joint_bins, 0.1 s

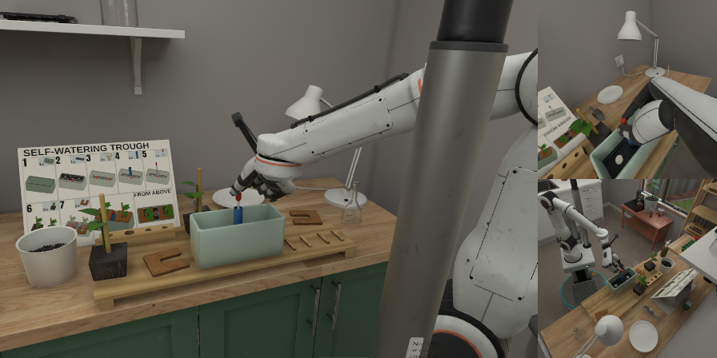R joints -49 -12 131 -84 44 146, 515 332 230, 46 57 -68, 77 -63 0, 2, tips 22 48 177, 23 78 178, 9 64 90, -14 60 79, -31 59 72. Torso joints 527. Base. Camera -339 318 579, 93 -6 -35, -5 -100 5

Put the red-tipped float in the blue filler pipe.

127 131 131 121 127 137 0 128 128 128 128 128 128 128 128 128 128 128 128 128 128 128 128 128 128 128
